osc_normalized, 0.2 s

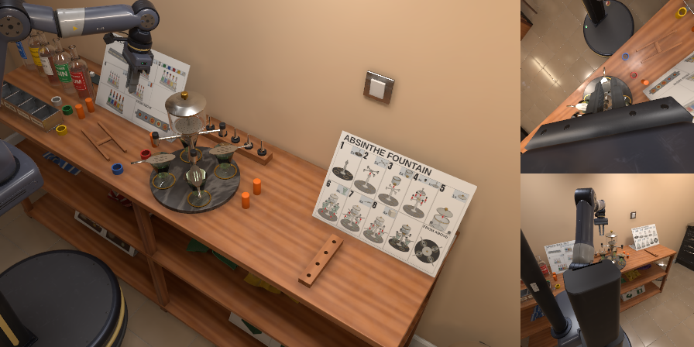R 440 -266 393, -32 15 -94, 43 90 0, 15. Base. Camera -359 -1322 1290, 57 42 -71, 59 -81 0

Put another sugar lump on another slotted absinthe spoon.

[-0.031, -0.087, -0.022, -0.001, 0.001, -0.125, 0.81, 0.000, 0.000, 0.000]
